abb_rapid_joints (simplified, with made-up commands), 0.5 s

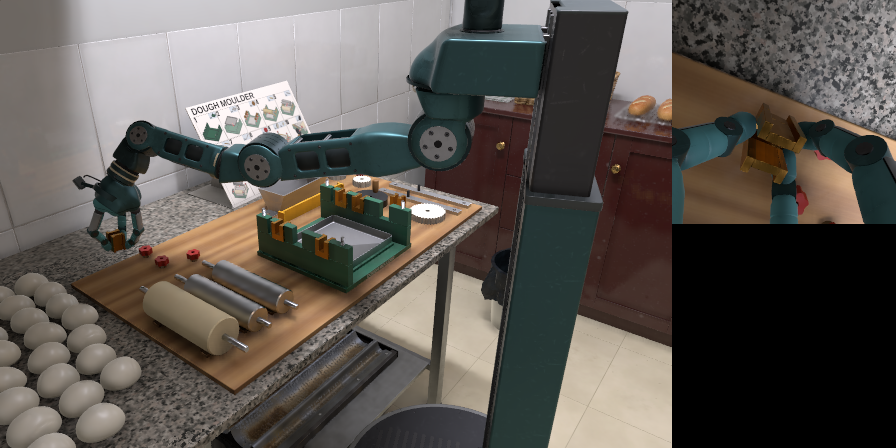R joints -1 71 31 31 -73 114, 757 47 76, 19 -9 -98, -49 -87 -1, 22, tips 0 -31 153, 12 7 153, -12 7 154. Torso joints 470. Base. Camera -14 946 644, 26 -86 -44, -96 -29 -1
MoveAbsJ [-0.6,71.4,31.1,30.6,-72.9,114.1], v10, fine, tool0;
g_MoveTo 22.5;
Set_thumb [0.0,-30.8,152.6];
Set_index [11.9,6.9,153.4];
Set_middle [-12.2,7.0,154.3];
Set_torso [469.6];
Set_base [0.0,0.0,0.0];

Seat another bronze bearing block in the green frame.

MoveAbsJ [-0.6,71.2,32.1,30.6,-73.5,114.5], v150, fine, tool0;
g_MoveTo 7.5;
Set_thumb [0.0,-5.6,142.4];
Set_index [2.2,1.0,147.8];
Set_middle [0.5,-0.8,147.3];
Set_torso [524.2];
Set_base [-0.1,0.0,0.0];
